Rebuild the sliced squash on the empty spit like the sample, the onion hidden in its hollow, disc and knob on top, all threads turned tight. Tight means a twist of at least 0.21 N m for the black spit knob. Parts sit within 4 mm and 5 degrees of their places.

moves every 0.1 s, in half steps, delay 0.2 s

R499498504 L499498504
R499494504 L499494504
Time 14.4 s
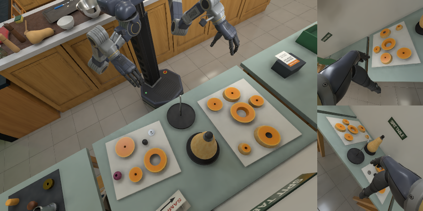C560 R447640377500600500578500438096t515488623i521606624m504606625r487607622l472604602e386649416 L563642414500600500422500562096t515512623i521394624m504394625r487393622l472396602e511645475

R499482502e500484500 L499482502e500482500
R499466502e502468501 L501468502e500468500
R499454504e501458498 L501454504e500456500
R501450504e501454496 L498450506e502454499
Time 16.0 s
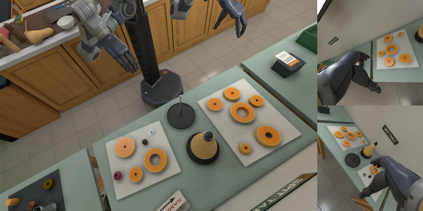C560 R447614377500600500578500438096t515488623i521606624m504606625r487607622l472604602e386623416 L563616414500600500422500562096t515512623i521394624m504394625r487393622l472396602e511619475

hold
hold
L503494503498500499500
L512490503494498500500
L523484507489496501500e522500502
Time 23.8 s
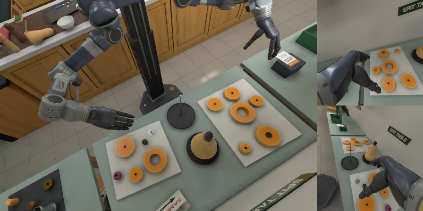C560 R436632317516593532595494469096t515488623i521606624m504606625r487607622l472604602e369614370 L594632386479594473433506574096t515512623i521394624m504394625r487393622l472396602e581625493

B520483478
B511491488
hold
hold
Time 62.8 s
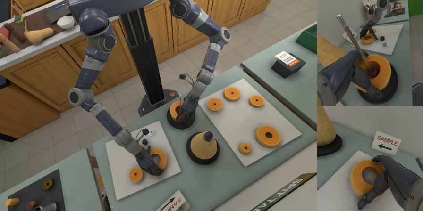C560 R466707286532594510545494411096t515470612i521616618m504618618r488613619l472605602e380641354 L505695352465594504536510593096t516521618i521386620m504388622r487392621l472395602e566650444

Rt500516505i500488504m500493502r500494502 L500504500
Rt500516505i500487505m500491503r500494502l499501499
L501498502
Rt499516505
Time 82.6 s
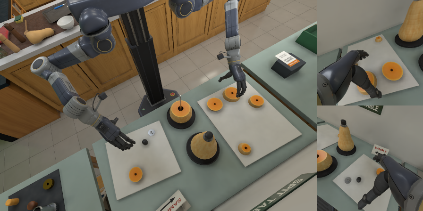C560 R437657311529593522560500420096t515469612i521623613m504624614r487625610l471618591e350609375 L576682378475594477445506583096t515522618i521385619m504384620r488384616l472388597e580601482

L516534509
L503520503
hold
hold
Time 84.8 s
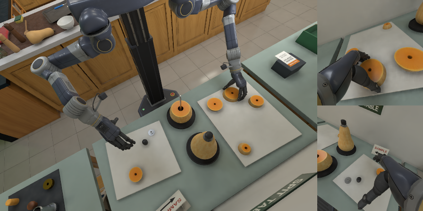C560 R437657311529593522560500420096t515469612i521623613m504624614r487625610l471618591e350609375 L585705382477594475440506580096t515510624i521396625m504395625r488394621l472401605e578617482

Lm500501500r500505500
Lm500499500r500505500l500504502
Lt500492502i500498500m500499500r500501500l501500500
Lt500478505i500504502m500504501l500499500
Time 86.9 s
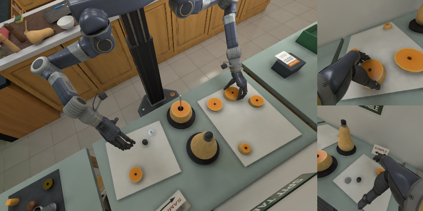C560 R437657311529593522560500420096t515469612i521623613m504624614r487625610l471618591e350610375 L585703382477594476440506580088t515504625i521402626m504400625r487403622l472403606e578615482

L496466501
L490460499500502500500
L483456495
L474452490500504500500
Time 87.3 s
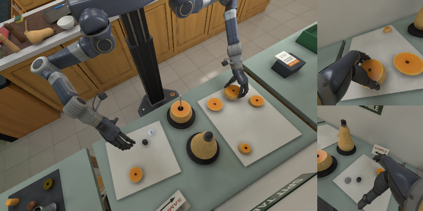C560 R437657311529593522560500420096t515469612i521623613m504624614r487625610l471618591e350609375 L585697382477594476440506580088t514505625i521403626m504400625r488403621l472403606e579611483

L462450487500508500500
L449448483500510500500
L439448480500510500500
L430442475500510500500e508486488
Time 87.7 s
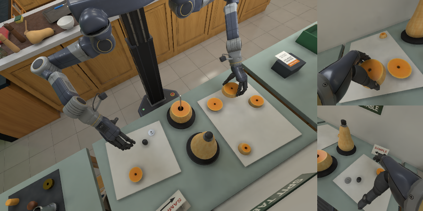C560 R437657311529593522560500420096t515469612i521623613m504624614r487625610l471618591e350609375 L578686379476594477443506582088t514505625i521403626m504400625r488403621l472403606e580605483

L425436471500512500500t501471502i499515502r500505501e513480477
L423434471500514500500e515480471
L421432470500514500500e518474461
L421432470499514502500e520472454
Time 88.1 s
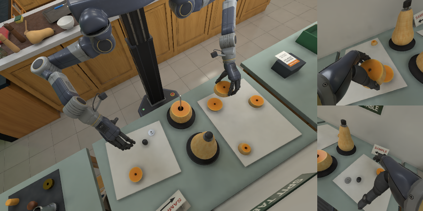C560 R437658311529593522560500420096t515469612i521623613m504624614r487625610l471618591e350610375 L562674374474594479450506587088t514505625i521403626m504400625r488403622l472403606e581602480

L419434472499514502500t500470502i500517502m501510501r500506501l500500501e517470444
L419432472500514500500e518468441
L421432472500512500500e513466429
L419434470500512500500e511466422
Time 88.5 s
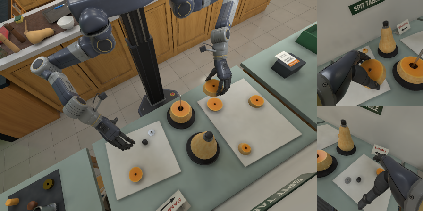C560 R437657311529593522560500420096t515469612i521623613m504624614r487625610l471618591e350609375 L545659367472594482460505591088t515504625i521402626m504400626r487404622l472403606e585596470

L415440469498514499500e503468411
L410454467498512501500e501478404
L406468466499510502500e495488392
L410486467e486502385
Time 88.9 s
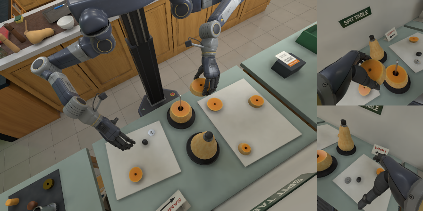C560 R437657311529593522560500420096t515469612i521623613m504624614r487625610l471618591e350610375 L526645360470594484469506595088t515504625i521403626m504400626r487404622l472403606e587589453

L417502471500504500500e478508391
L435508479e477510416
L460510488498502499500e482512447
L482506497e492506477
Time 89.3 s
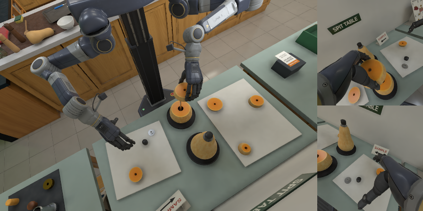C560 R437657311529593522560500420096t515469612i521623613m504624614r487625610l471618591e350609375 L507644353469594486473505596088t515504625i521403626m504400626r487404622l472403606e584588429

Le499502496
hold
L501496502
L499498502
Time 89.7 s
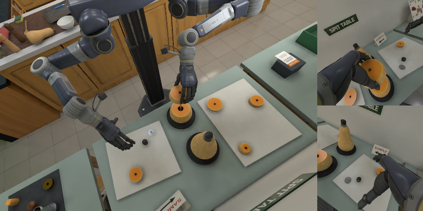C560 R437657311529593522560500420096t515469612i521623613m504624614r487625610l471618591e350610375 L503645351470594486474506596088t515504625i521403626m504400626r487404622l472403606e581590421

hold
hold
hold
hold
hold
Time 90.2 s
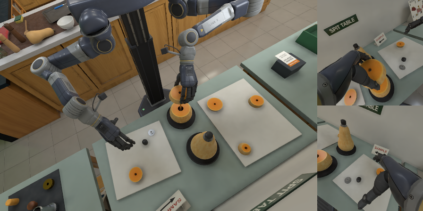C560 R437657311529593522560500420096t515469612i521623613m504624614r487625610l471618591e350610375 L503645351469594486474506596088t515504625i521403626m504400626r487404622l472403606e581590421

L503498505
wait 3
Lt500471502i499516502m500510500r501505500
L501500502502500501500
L502504501
L502506501
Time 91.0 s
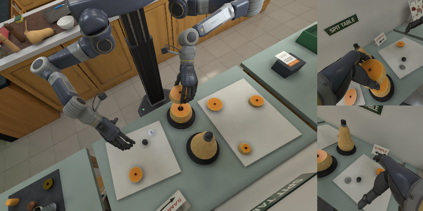C560 R437657311529593522560500420096t515469612i521623613m504624614r487625610l471618591e350610375 L503645352469594486474506596088t515505625i521403626m504400626r487404622l472403606e581590422

L501508502
L501510504
L501510504
L501508504
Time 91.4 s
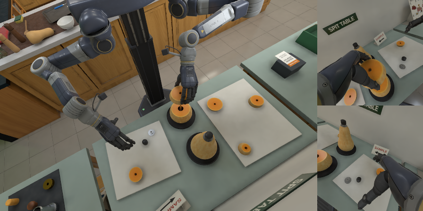C560 R437657311529593522560500420096t515469612i521623613m504624614r487625610l471618591e350610375 L504647351469594487474505596088t515505625i521403626m504400626r488404622l472403606e581591422

L499506502
hold
hold
hold
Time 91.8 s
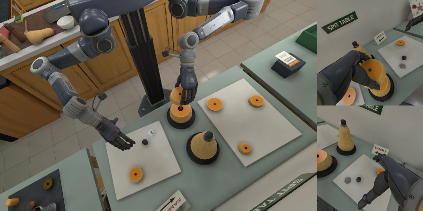C560 R437657311529593522560500420096t515469612i521623613m504624614r487625610l471618591e350610375 L503649351469594487474505596088t515505625i521403626m504400626r488404622l472403606e581593421

L501522502
L501546502e501528496
Re501498498 L501566504e499542496
L501576504e497556497
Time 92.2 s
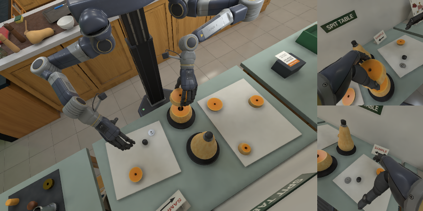C560 R437657311529593522560500420096t515469612i521623613m504624614r487625610l471618591e350610375 L503653351469594487474505596088t515505625i521403626m504400626r488404622l472403606e581595421

L501580504e496562501
L501578504e493560502
L501568504
L499554504t500472502r501506501
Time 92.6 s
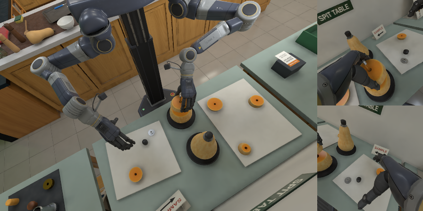C560 R437657311529593522560500420096t515469612i521623613m504624614r487625610l471618591e350609375 L503670351469594487474505596088t515505625i521403626m504400626r488404622l472403606e581606421

L501534502501500498500
L501518502t500479502i500512501m500507500r500505501
L499508502t500493501i500504500m500502500r500501500
Lt501500500i500499500m500499500r500499500l500499500
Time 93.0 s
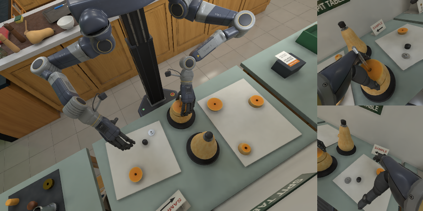C560 R437657311529593522560500420096t515469612i521623613m504624614r487625610l471618591e350609375 L503680352470594487474505596088t515505625i521403626m504400626r488404622l472403606e579616422

Lt500501500i500497500m500497500r500497500l500498499
Lt500501500i500497500m500496500r500496500l500497499
Lt500502499i500497499m500496500r500496500l500496498
Lt500509496i500493497m500493498r500488497l499489494
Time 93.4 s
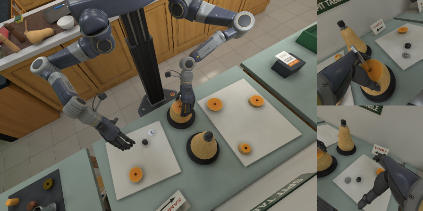C560 R437657311529593522560500420096t515469612i521623613m504624614r487625610l471618591e350609375 L503681352470594487474505596094t515508624i521400626m504398626r487402622l472403606e579617421

Li500491496l500492495
Lt500506498i500489496m500496498l500494496
L503494503i500490496l500496497
L513476506i500495497
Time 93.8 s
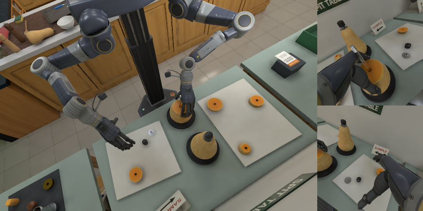C560 R437657311529593522560500420096t515469612i521623613m504624614r487625610l471618591e350609375 L503681351470594487474505596096t515516621i521396625m503391624r487390620l472394601e579617421

L526458510i500499499e519454520
L556456517i500498499e529436548
L585466523e533430579
L598478529499492502500e528442594
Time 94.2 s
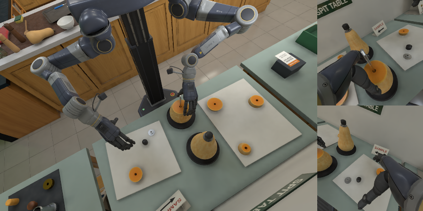C560 R437657311529593522560500420096t515469612i521623613m504624614r487625610l471618591e350609375 L507675353470594487474505596096t515517621i521392623m503390623r487389619l472393601e581612424

L598488529499484504500e516460588
L580500526499476504500l499497498e507498575
L561512518497468503500e501534559
L548518514497464503500e496552543
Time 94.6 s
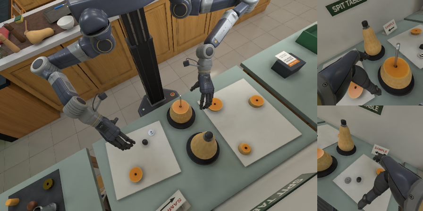C560 R437657311529593522560500420096t515469612i521623613m504624614r487625610l471618591e350609375 L529671358470594484466505594096t515517621i521391623m503390623r487389619l472393601e587600442

L542520514499462504500e494552534
L540520514499464504500
L540520514497464503500
L540520514498464501500
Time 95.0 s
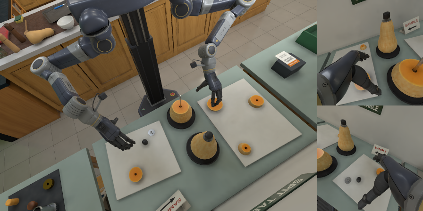C560 R437657311529593522560500420096t515469612i521623613m504624614r487625610l471618591e350609375 L539675361472593474441505581096t515517621i521390623m503390623r487389619l472391599e587609454

L540520514499464502500e487542515
L540522514499464504500e486536512
L538524513499464504500e484540512
L536530511497466503500e483542509
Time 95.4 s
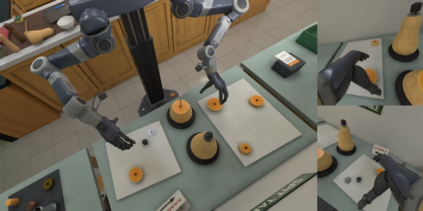C560 R437657311529593522560500420096t515469612i521623613m504624614r487625610l471618591e350609375 L548680363478592466421504562096t515517621i521390623m503390623r487389619l472391599e584619459

L533540510497470503500
L519542508499482502500
L507538504500492500500
L503522503
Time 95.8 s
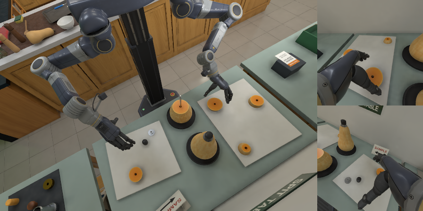C560 R437657311529593522560500420096t515469612i521623613m504624614r487625610l471618591e350609375 L556687365484590460409502541096t515517621i521390623m503390623r487389619l472391599e580628462

Li500498499
hold
hold
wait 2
L500498500
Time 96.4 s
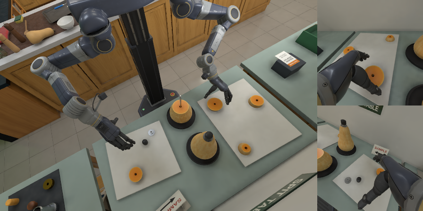C560 R437657311529593522560500420096t515469612i521623613m504624614r487625610l471618591e350609375 L557691365485591460408503540096t515517621i521391623m503390623r487389619l472391599e578632463

hold
L499500502
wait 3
Li501499500m501500500r500501501
Lt500498500i502501500m501501500r500522502l501509504
Lt500497501i502503501m502502501r501555489l503536507
Lt500497502i502503502m502503502r502565458l506564487
